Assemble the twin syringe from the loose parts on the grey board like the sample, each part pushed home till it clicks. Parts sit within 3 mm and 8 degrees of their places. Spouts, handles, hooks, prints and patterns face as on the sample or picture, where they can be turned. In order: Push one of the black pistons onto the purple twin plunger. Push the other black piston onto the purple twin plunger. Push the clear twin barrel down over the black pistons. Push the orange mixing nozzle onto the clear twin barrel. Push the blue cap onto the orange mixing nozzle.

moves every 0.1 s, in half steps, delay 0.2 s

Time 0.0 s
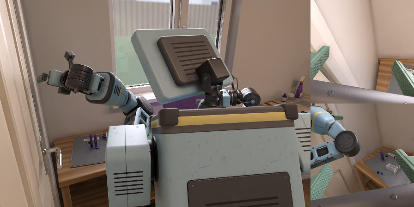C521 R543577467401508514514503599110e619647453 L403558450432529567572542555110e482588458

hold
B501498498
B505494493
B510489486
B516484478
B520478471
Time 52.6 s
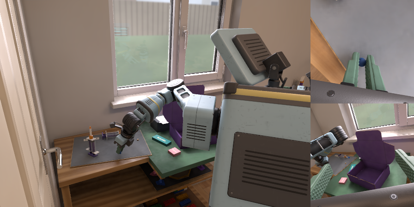C521 R640577500417508556556503583110e702647454 L451662495464591520549500587013e529585527

L431414498500492500500
L429416500500490500500
L431418498500490500500
L434420498500492500500
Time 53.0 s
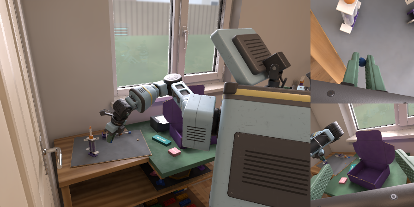C521 R640577500417508556556503583110e702647454 L439644495463591518544500590013e522578524

L436426498501494501500
L448442498501494501500
L465464498
L482482501
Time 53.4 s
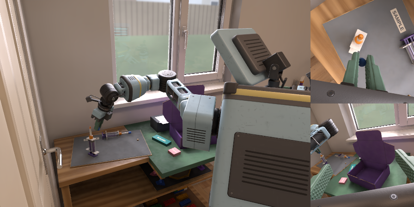C521 R640577500417508556556503583110e702647454 L424626494462591516538500592013e513572520

L494494500
hold
hold
L499498501503500509500
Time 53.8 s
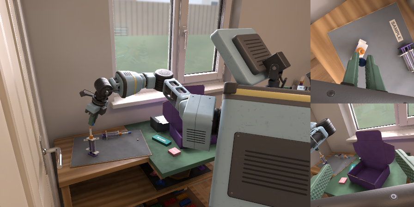C521 R640577500417508556556503583110e702647454 L419621494462591515537500593013e509571518

L499496501506500514500
L499496501506500517500
L499498501506500514500
L499500501503500509500
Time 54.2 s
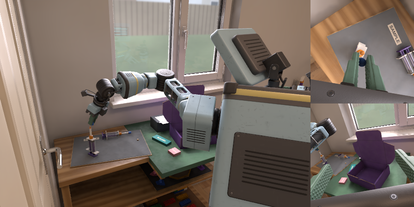C521 R640577500417508556556503583110e702647454 L419620494456588518537500593013e511571519

hold
L500502500
hold
hold
L493502504
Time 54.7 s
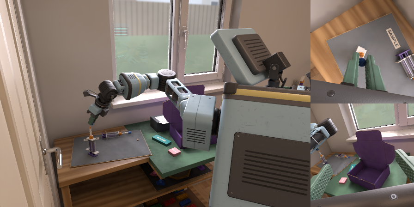C521 R640577500417508556556503583110e702647454 L419621494451585519537500593013e513572520

L487504507
L484506507
L484508507
L490508504
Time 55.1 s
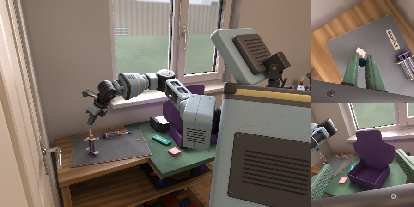C521 R640577500417508556556503583110e702647454 L417621495451585519537500593013e512572520

L496508501
L497508500
L500508500
L500510500
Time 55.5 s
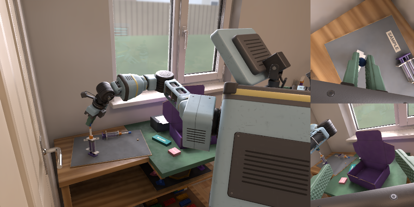C521 R640577500417508556556503583110e702647454 L415623496451585519537500593013e511573520

L500510500
hold
hold
hold
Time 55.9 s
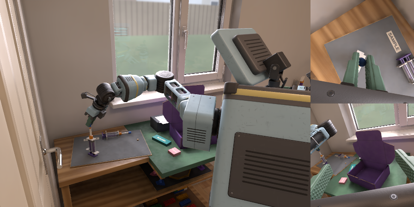C521 R641577500417508556556503583110e702647454 L415624496450584520537500593013e511573520

L503496500
L509484497
L516480493
L521486490
L516494493
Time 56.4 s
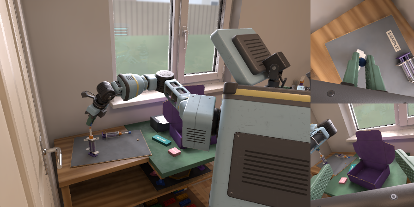C521 R640577500417508556556503583110e702647454 L416622495451585519537500593013e511573520

hold
hold
hold
hold
L493502504
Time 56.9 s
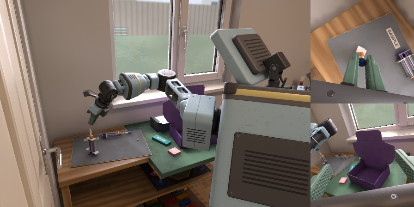C521 R640577500417508556556503583110e702647454 L419621494451585519537500593013e513572520

L484504507
L482506507
L486508506
L490508504
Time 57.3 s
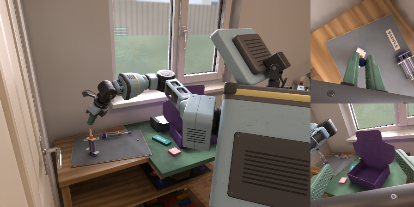C521 R640577500417508556556503583110e702647454 L417621495451585519537500593013e512572520

L494506503
L499508501
L500510500
L501510499
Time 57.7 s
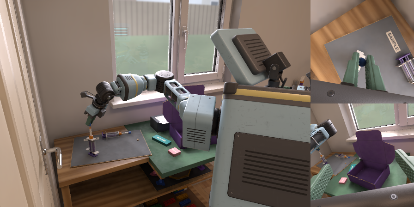C521 R640577500417508556556503583110e702647454 L415623496451585519537500593013e510573519

L501508499
L500510500
hold
hold
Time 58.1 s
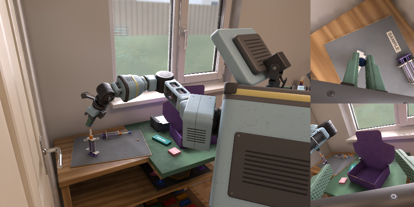C521 R641577500417508556556503583110e702647454 L415624496450584520537500593013e511574520

hold
L504496499
L509484497
L516480493
L521486490
L516494493
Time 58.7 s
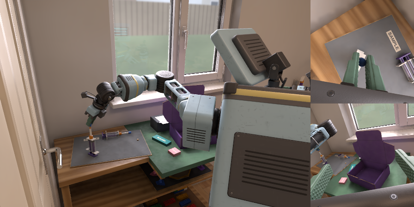C521 R640577500417508556556503583110e702647454 L416622496451585519537500593013e511573520

hold
hold
hold
L493502504
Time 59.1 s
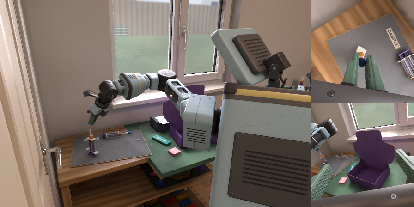C521 R640577500417508556556503583110e702647454 L419621494451585519537500593013e513572520

L484504507
L482506507
L483508506
L490506504
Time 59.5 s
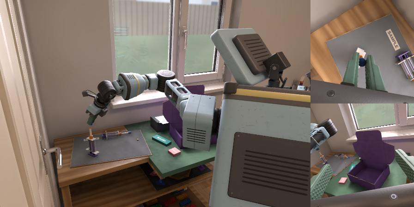C521 R640577500417508556556503583110e702647454 L417621495451585519537500593013e512572520

L494506503
L499508501
L500510500
L500510500
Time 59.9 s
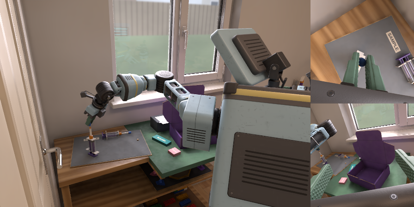C521 R640577500417508556556503583110e702647454 L415623496451585519537500593013e510573519

L500508500
hold
L500508500
hold
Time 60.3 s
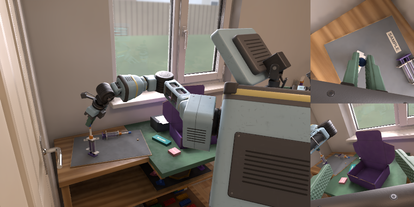C521 R641577500417508556556503583110e702647454 L415624496450585519537500593013e510574520

hold
L504494499
L510482496e507482499
L517482492
L521488490
L516494493
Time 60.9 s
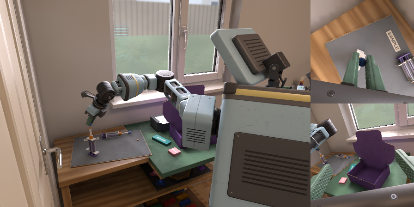C521 R640577500417508556556503583110e702647454 L416621495451585519537500593013e511572520

hold
hold
hold
L500500500500508500500
L499500499500516500500
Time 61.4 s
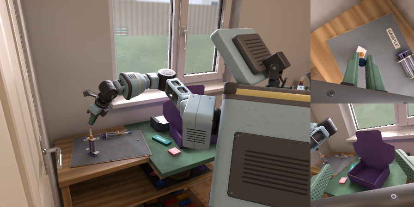C521 R640577500417508556556503583110e702647454 L419620494451585519537500593013e513571520

L497498497500526500500
L496498499503532500500
L497498500503536500500
L499498499500536500500
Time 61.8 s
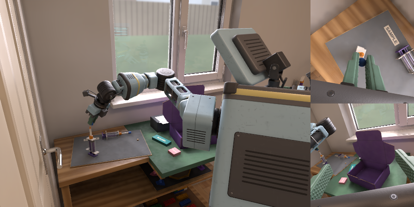C521 R640577500417508556556503583110e702647454 L418620494453585525547500588013e510570519

L500498500500534500500
L500500500500532500500
L500502497500526500500
L499504496500518500500
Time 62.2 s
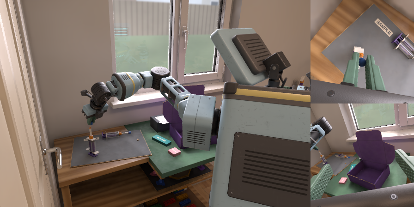C521 R640577500417508556556503583110e702647454 L418620494462585537569500573013e504567515

L499504499
L500502500500502500500
hold
hold
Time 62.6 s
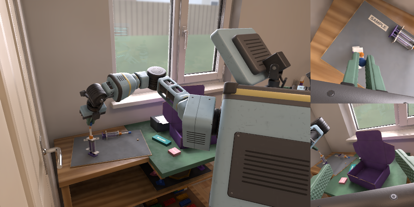C521 R640577500417508556556503583110e702647454 L418620493467585542578500562013e500567512

L494502506
L490504513
L490506513
L491508511
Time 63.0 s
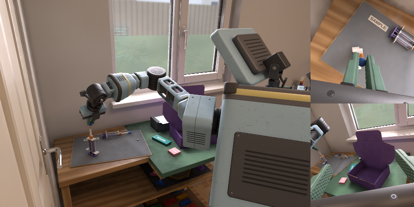C521 R640577500417508556556503583110e702647454 L417621494467585542578500562013e500567512

L494508508
L496508504
L499508501
L500508500
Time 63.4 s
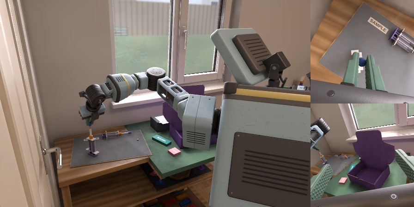C521 R640577500417508556556503583110e702647454 L416622496467585541578500562013e499568512

L500508500
L500510500
hold
hold
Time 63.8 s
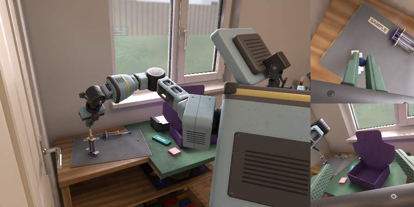C521 R640577500417508556556503583110e702647454 L415624496467585542578500562013e499568512

hold
hold
L503484497
L506474494
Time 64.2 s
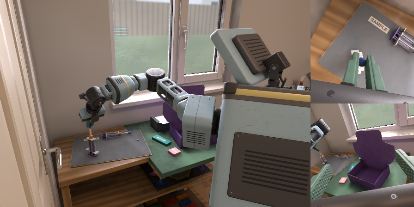C521 R640577500417508556556503583110e702647454 L415625497467585542578500562013e499569512

L510478487
L513488482
L510496487
hold
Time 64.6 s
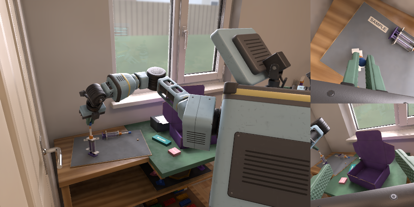C521 R640577500417508556556503583110e702647454 L417621494467585541578500562013e500568512

L500500500
hold
hold
L494502506
L489504511
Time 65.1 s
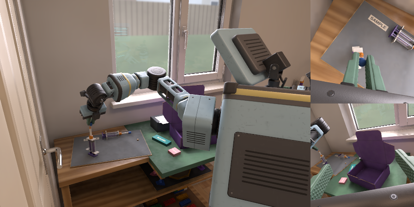C521 R640577500417508556556503583110e702647454 L418621493467585542578500562013e500567512

L487506513
L490508513
L494508508
L497508503
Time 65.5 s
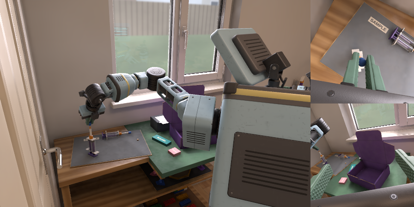C521 R640577500417508556556503583110e702647454 L416621496467585541578500562013e499568512

L499508501
L500510500
L500510500
L500510500
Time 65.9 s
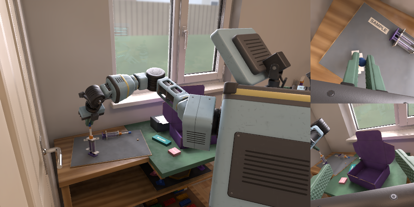C521 R640577500417508556556503583110e702647454 L415623496467585542578500562013e499568512

hold
hold
hold
L501496499
L507484496
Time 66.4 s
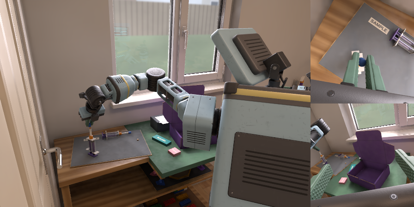C521 R641577500417508556556503583110e702647454 L415624496466584542578500562013e499569512

L511480489
L516486482
L511494486
hold
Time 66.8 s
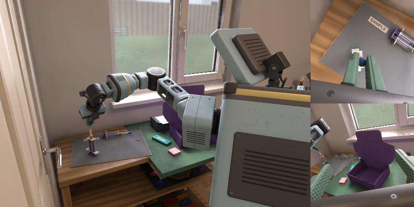C521 R640577500417508556556503583110e702647454 L417621495467585541578500562013e500568512

hold
hold
L494502506
L491504511
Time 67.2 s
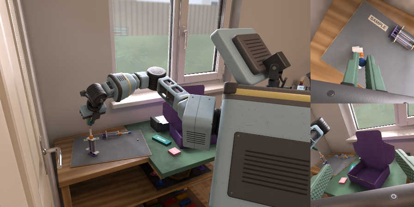C521 R640577500417508556556503583110e702647454 L418620493467585542578500562013e500567512

L489508514
L491508514
L494508508
L496508504
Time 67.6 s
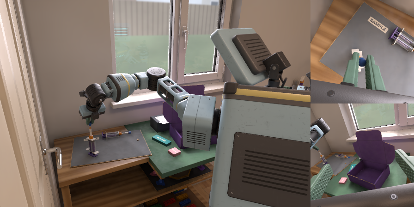C521 R640577500417508556556503583110e702647454 L416622496467585541578500562013e500568512

L499508501
L500510500
L500510500
L500510500
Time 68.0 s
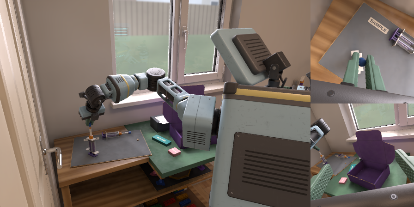C521 R640577500417508556556503583110e702647454 L415623497467585542578500562013e499569512

hold
hold
hold
L503496497
L504484493
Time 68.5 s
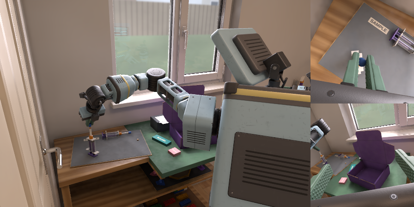C521 R641577500417508556556503583110e702647454 L415624497466584542578500562013e499569512

L509482486
L514486480
L511494489
L504498496
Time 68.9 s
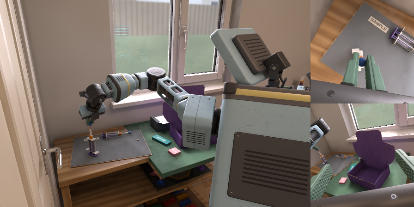C521 R640577500417508556556503583110e702647454 L417621494467585541578500562013e500568512

hold
hold
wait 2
L500502500494500494500
L499502499489500491500
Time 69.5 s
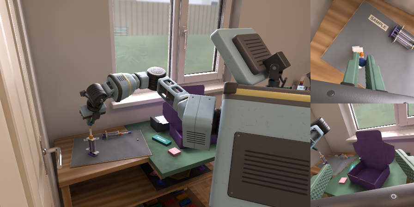C521 R640577500417508556556503583110e702647454 L418620493467585542578500562013e500568512

L499502499487500490500
L500504500489500491500
L500502500492500494500
hold
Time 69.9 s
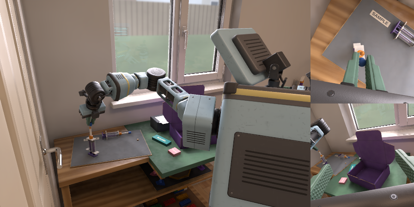C521 R640577500417508556556503583110e702647454 L418621493471589536578500562013e499569512

hold
hold
L497502508
L494504514
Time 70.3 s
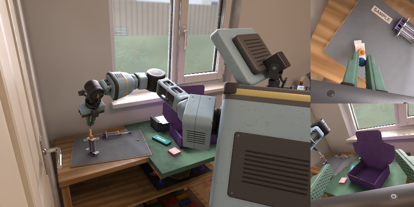C521 R640577500417508556556503583110e702647454 L418621493474591533578500562013e499570512

L491506514
L490508513
L494508508
L497508503
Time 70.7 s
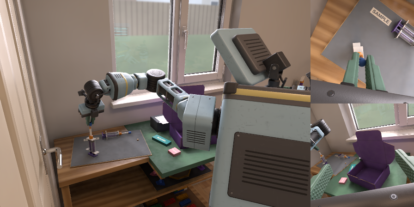C521 R640577500417508556556503583110e702647454 L416622496474591533578500562013e499570513

L499510501
L500510500
L500510500
L500508500
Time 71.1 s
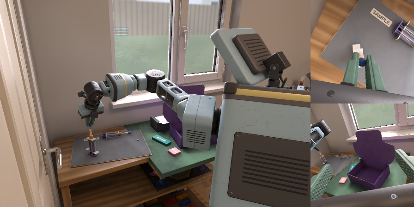C521 R640577500417508556556503583110e702647454 L416624496474591533578500562013e499571513

hold
L500502500
hold
hold
L500504500
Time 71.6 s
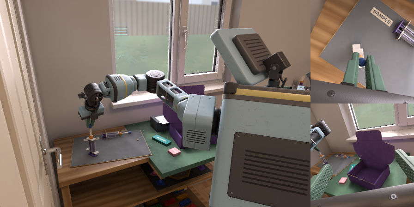C521 R640577500417508556556503583110e702647454 L416626496474591533578500562013e499571513

L500510500501500499500
L500516500
L500524500499500496500
L500530500e494502497
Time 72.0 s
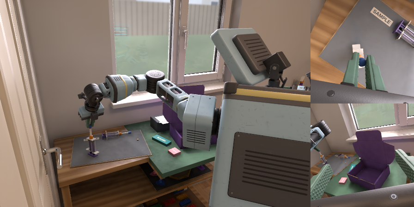C521 R641577500417508556556503583110e702647454 L416626496474591533578500562013e498572513

L499534499
L500534500
L500534500497498494500
hold
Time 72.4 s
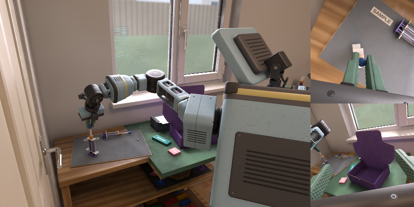C521 R641577500417507556556503583110e702647454 L416627496474591533579500562013e498571512

L499530501
L499528501
L499520501499500496500
L499512501500500497500
L499504501501498499500
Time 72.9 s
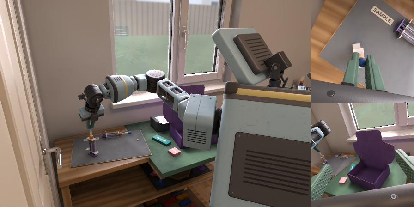C521 R641577500417507556556503583110e702647454 L416627496474591533578500562013e498571512

L499496501
L499490501500500500500
L499486501
L500490500
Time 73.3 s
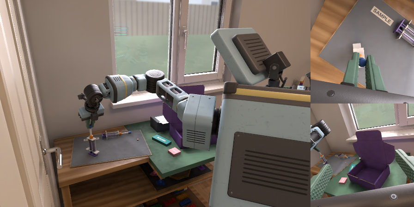C521 R640577500417508556556503583110e702647454 L416626496474591533578500563013e498571512

hold
hold
hold
L500508500
L500514500
